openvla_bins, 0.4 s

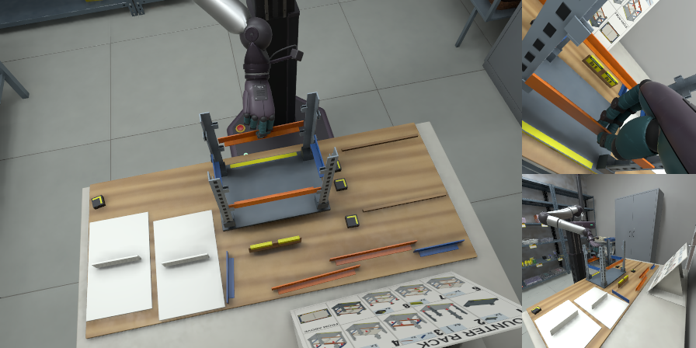R 2 -115 998, -11 59 80, 18 81 -56, 0, tips 15 39 125, 24 53 125, 6 53 125, -10 43 55, -22 42 50. Base. Camera 992, -5 -47 -88

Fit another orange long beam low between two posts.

126 130 127 131 127 132 1 128 128 128 128 128 128 128 128 128 128 128 128 128 128 128 128 128 128
